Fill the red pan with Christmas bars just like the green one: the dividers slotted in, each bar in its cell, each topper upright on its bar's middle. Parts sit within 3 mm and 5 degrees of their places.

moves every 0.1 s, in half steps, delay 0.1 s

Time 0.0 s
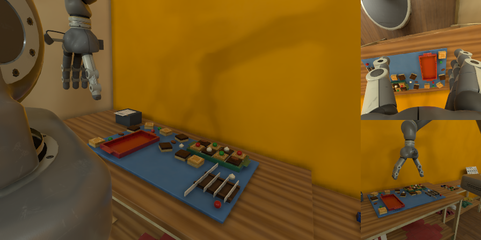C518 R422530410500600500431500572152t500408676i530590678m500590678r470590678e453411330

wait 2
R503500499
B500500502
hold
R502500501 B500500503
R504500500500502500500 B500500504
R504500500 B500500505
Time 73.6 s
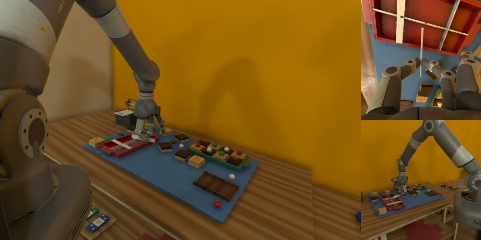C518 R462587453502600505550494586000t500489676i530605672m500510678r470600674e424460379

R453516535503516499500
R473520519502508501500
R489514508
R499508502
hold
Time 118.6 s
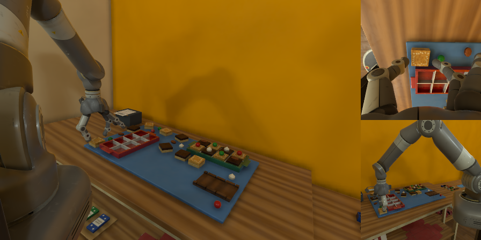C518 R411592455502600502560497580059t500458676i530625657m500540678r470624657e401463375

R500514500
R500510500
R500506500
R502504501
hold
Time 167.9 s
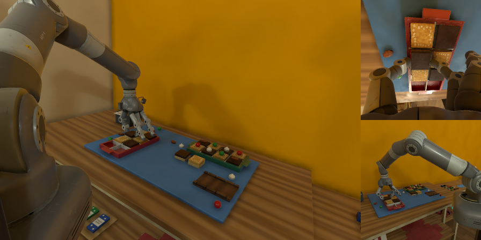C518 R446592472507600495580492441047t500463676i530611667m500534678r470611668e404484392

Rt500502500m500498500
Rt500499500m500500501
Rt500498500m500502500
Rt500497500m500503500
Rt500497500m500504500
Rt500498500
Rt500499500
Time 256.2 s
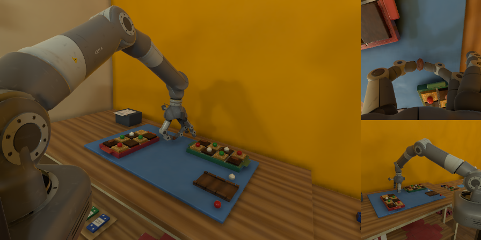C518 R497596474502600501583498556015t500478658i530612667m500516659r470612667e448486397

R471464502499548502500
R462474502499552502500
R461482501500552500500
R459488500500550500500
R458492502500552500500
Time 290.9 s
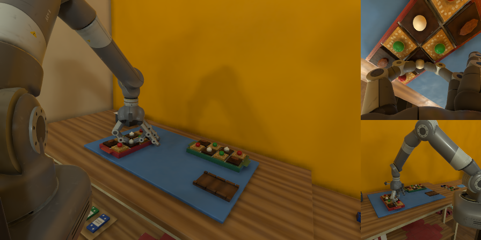C518 R451596451502600500599498515018t500476658i530617664m500517660r470615665e415465382

Ri500500499
hold
hold
hold
hold
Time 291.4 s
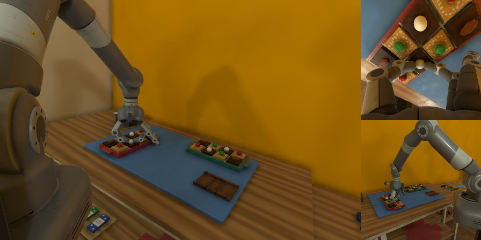C518 R451596451502600501599498515018t500476658i530611668m500517660r470617664e415465382

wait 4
Rt500501500i500503498m500498500
Rt500500499i500501500m500499500
Rt500498500m500501500
Rt500497500m500503500
Rt500496500i500498501m500504499
Ri500497502
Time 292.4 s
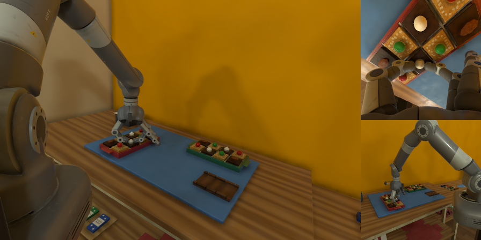C518 R451596451502600501599498515022t500474658i530611668m500519661r470617664e415465382

Rt500499500i500506496m500504500r500504497
Rt500501500i500511492m500503500r500506495
Ri500512491r500506495
Rr500505496
Ri500505495r500503497
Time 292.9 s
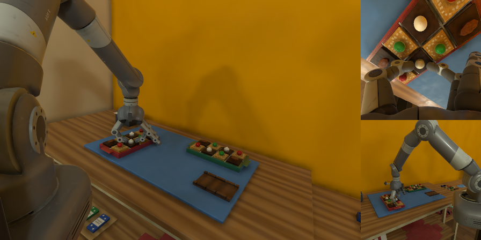C518 R451596451502600501599498515027t500473657i530620661m500524660r470622660e415465382

hold
Ri500505496r500503497
R501490498t500492500m500509500
R501474498t500487505m500517509
R505450498t500482515m500519516
R508430498t500472517m500525515r500504496
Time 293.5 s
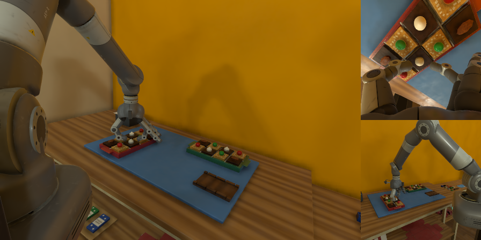C518 R451590451502600501599498515053t500463663i530623659m500539669r470622660e415462379

R526420490t500470513m500526509
R550418480t500469505m500526503
R574426470t500472501m500525501
R589442465t500475500m500525500r500505496
R595452462t500484501m500516501
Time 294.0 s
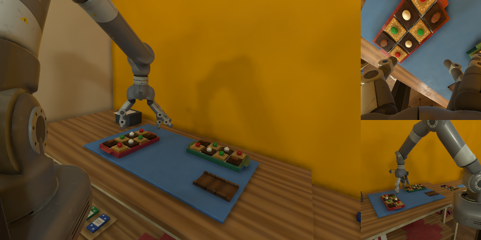C518 R467569445502600501599498515138t500419676i530623659m500579679r470622659e422451370

R596454460m500511500r500503497
R592456462
R583460466t500496499r500499500
R568468474
R551474478
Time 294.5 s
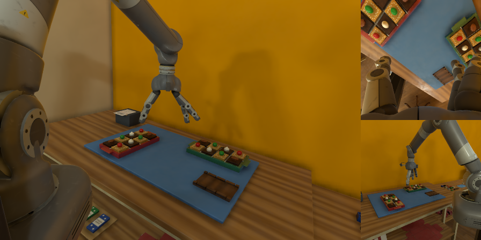C518 R490558435502600501599498515152t500408677i530623659m500591678r470624657e433447365

R533484486r500501500
R512494495r500500501
R502500501r500500501
hold
hold
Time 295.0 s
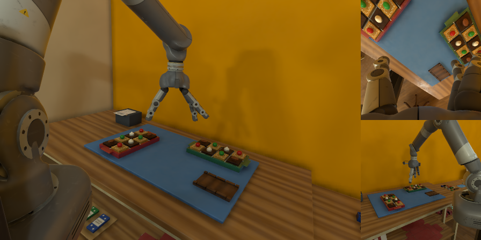C518 R495556433502600500599498515152t500407676i530623659m500591678r470624658e434447364

Rr500501499
hold
hold
hold
hold
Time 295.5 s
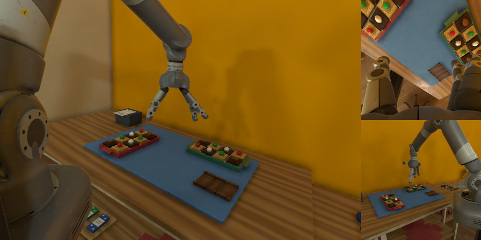C518 R495556433502600500599498515152t500407676i530623659m500591678r470623658e434447364

hold
hold
hold
hold
hold
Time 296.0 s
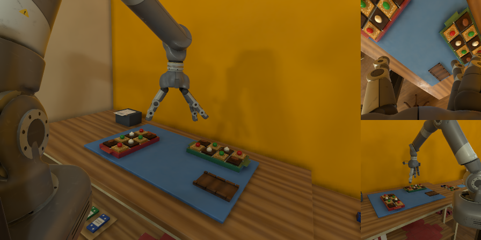C518 R495556433502600500599498515152t500407676i530623659m500591678r470623658e434447364

done
